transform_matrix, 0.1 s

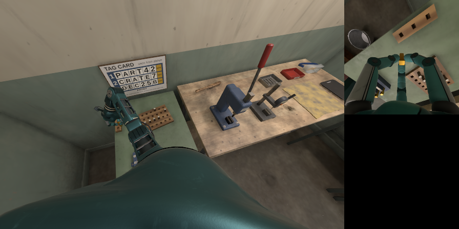R 413 402 126, 2 7 -100, 78 -63 -3, 13, tips 0 -14 152, 13 8 152, -12 7 152. Base. Camera 100 9 787, 53 7 -84, 12 -99 0
matrix: 0.627 0.779 0.021 0.413 0.776 -0.627 0.071 0.402 0.068 -0.029 -0.997 0.126; gripper: 0.013; thumb: 0.000 -0.014 0.152; index: 0.013 0.008 0.152; middle: -0.012 0.007 0.152
base: 0.000 0.000 0.000

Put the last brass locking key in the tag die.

matrix: 0.469 0.880 0.069 0.396 0.861 -0.473 0.185 0.381 0.196 -0.028 -0.980 0.125; gripper: 0.000; thumb: 0.000 -0.008 0.149; index: 0.006 0.004 0.148; middle: -0.005 0.003 0.148
